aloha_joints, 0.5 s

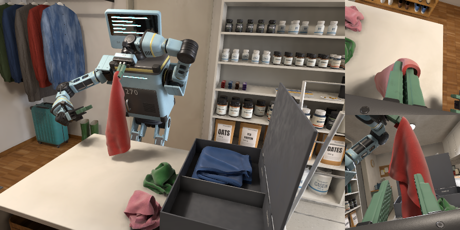R joints 70 58 -75 99 18 64 -131, 438 -159 1041, 1 89 46, 100 -2 3, 35. L joints 151 27 -88 117 -95 91 91, 455 64 1251, 70 -2 -71, 0 -100 2, 3. Torso joints 444. Base. Camera 1453 667 1467, -90 -28 -35, -31 95 4
[2.628, 0.464, -1.529, 2.043, -1.661, 1.594, 1.588, 0.03, 1.221, 1.013, -1.314, 1.736, 0.317, 1.118, -2.282, 0.32, 0.444, 0.000, 0.000, 0.000]

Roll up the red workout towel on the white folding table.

[2.628, 0.462, -1.529, 2.043, -1.662, 1.595, 1.591, 0.00, 1.017, 0.963, -1.231, 1.901, 0.446, 0.991, -2.593, 0.32, 0.444, 0.000, 0.000, 0.000]
